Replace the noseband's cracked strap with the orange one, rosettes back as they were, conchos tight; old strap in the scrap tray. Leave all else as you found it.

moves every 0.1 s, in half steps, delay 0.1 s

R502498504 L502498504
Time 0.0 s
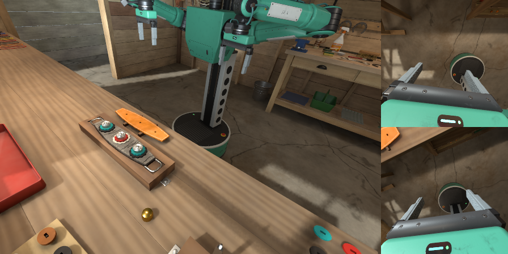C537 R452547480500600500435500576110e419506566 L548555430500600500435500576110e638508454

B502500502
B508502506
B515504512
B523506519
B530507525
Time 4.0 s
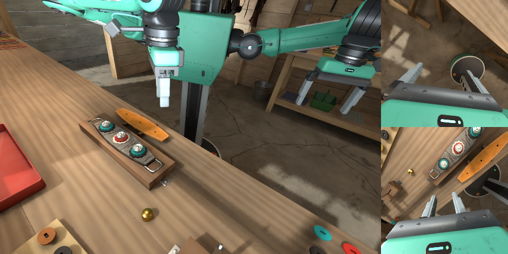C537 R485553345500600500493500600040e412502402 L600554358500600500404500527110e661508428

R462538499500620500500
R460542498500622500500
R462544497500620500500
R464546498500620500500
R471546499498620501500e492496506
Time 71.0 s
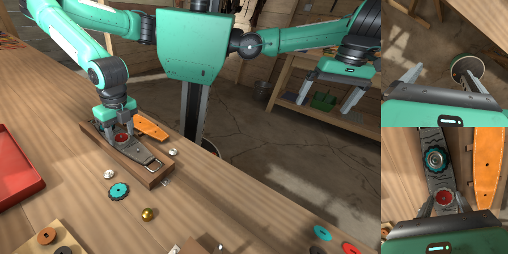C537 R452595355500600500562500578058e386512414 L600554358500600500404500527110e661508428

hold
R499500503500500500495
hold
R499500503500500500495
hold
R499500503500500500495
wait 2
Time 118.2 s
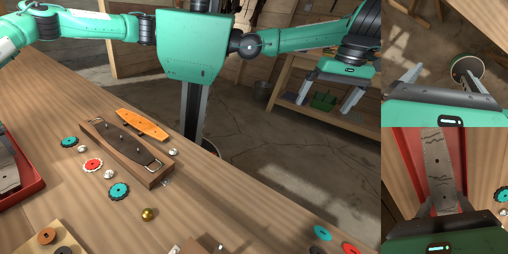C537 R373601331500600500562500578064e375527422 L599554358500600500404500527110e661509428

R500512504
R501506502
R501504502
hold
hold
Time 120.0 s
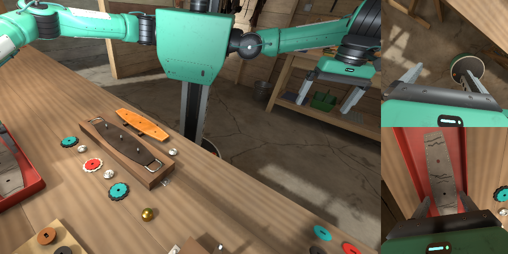C537 R373597331500600500562500578076e375524422 L599554358500600500404500527110e661508428

R526444519
R554450539
R581466556
R597482567
R600494570e486474528
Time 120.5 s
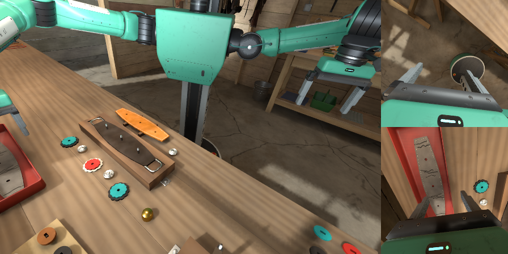C537 R384586338500600500562500578082e371517429 L599554358500600500404500527110e661509428

R603500571
R603500571
R605498570
R603498571
R603498571499498498500e511480495
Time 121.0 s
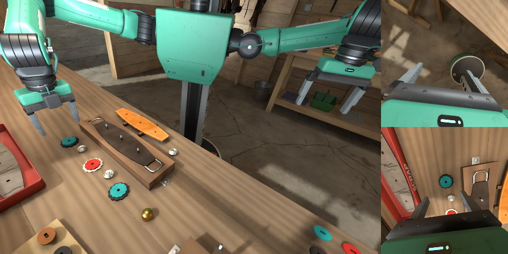C537 R414586358499600500562501578082e368510435 L600554358500600500404500527110e661508428

R604500568
R605500570502498499500
R603500571
R600500570
R596502565e535480465
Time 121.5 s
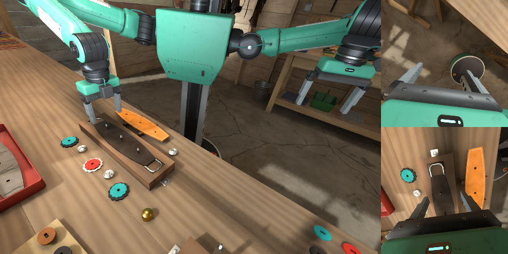C537 R439586374499600500561501579082e372506432 L600554358500600500404500527110e661508428

R584508557e535482465
R567514547
R541518530
R521518517
R506512508
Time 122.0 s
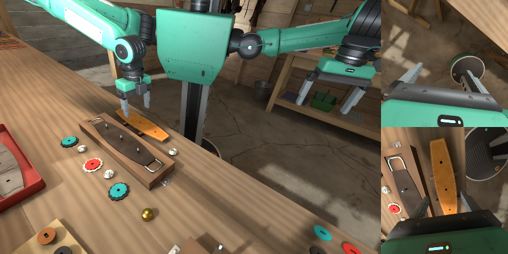C537 R459589386499600500561500579082e380503424 L600555358500600500404500527110e661508428

R502504504499498498500
hold
R499498503
hold
hold
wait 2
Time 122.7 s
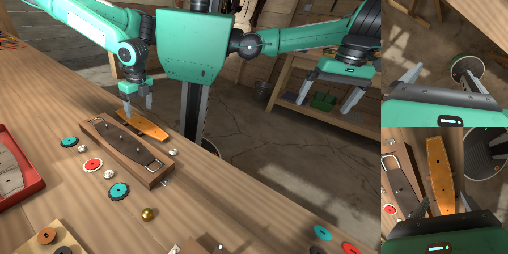C537 R460590387500600500561500580082e380504423 L600554358500600500404500527110e661508428

R498506501
R498516501
R496530502
R496538502
R498540501
R499534503
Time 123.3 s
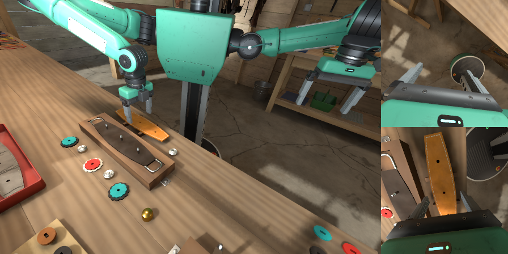C537 R459596387500600500561500580082e380507421 L600554358500600500404500527110e661508428

R499524503
R499518503e508504492
R499510503e507498495
R499506503e503502497
Re501506497
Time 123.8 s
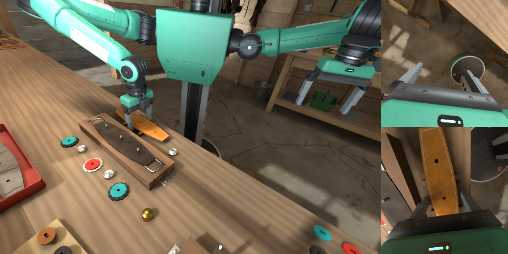C537 R459603387500600500561500580082e382509419 L600555358500600500404500527110e661508428

hold
R498498501
R498498501500500500494
hold
R499498503500500500494
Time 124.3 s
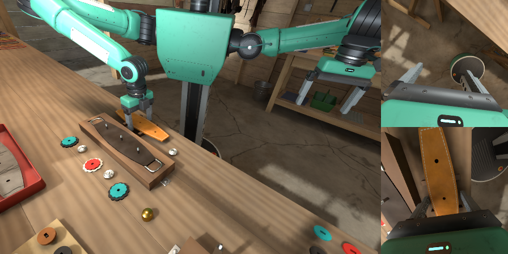C537 R459603387500600500561500580076e381510419 L600554358500600500404500527110e661508428

hold
R499498503500500500494
hold
R499500503500500500494
hold
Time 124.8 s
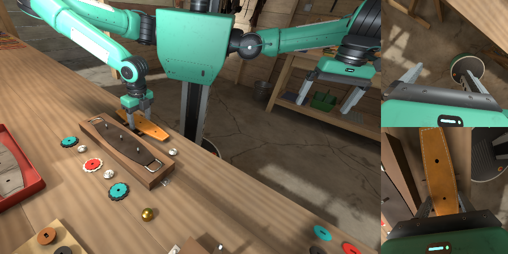C537 R459603387500600500561500580066e382510419 L600554358500600500404500527110e661508428

R499500503500500500494
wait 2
R499496503
R499490503500500500504
R500484500
R500478500
